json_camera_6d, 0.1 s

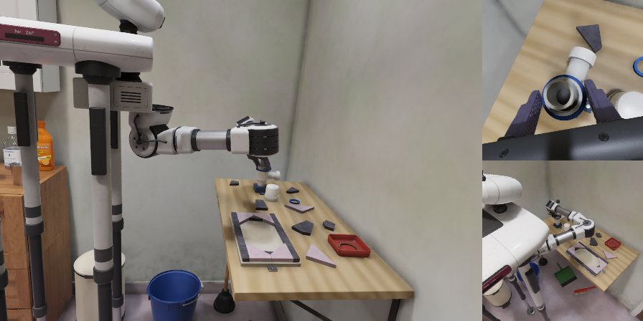R 98 26 1375, 35 74 57, 66 24 -71, 58. Base. Camera 463, 9 -97 -24
{"arm": {"position": [0.098, 0.026, 1.375], "rotation": [0.666, -0.628, 0.403, 0.659, 0.241, -0.713], "gripper": 0.058}, "base": [0.000, 0.000, 0.000]}

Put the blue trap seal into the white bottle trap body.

{"arm": {"position": [0.098, 0.026, 1.375], "rotation": [0.665, -0.628, 0.403, 0.659, 0.240, -0.713], "gripper": 0.077}, "base": [0.000, 0.000, 0.000]}
